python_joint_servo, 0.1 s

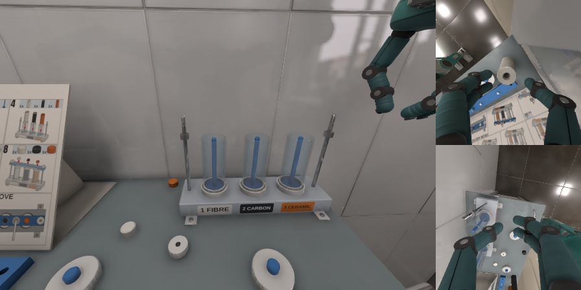R joints 94 80 -73 115 -76 90 44, 402 -262 1044, 0 -1 -100, -98 -21 0, 16, tips 0 -17 145, 12 16 147, -12 16 147. L joints 61 115 -83 91 -66 64 36, 286 637 939, 0 0 -100, 64 77 0, 54, tips 0 36 145, 12 -35 147, -12 -35 146. Torso joints 484. Base. Camera 201 -4 1076, 92 -4 -39, -5 -100 0
right.servo_j([1.642, 1.395, -1.272, 2.009, -1.326, 1.563, 0.762])
right.gripper.move(0.016)
right.move_thumb(0.000, -0.017, 0.145)
right.move_index(0.012, 0.016, 0.147)
right.move_middle(-0.012, 0.016, 0.147)
left.servo_j([1.067, 2.005, -1.444, 1.588, -1.155, 1.120, 0.634])
left.gripper.move(0.054)
left.move_thumb(0.000, 0.036, 0.145)
left.move_index(0.012, -0.035, 0.147)
left.move_middle(-0.012, -0.035, 0.146)
torso.move(0.484)
base.move(0.000, 0.000, 0.000)

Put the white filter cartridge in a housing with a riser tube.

right.move_thumb(0.000, -0.017, 0.146)
right.move_middle(-0.012, 0.015, 0.146)
left.servo_j([1.044, 1.988, -1.462, 1.595, -1.158, 1.072, 0.640])
left.move_thumb(0.000, 0.037, 0.145)
left.move_middle(-0.012, -0.034, 0.146)
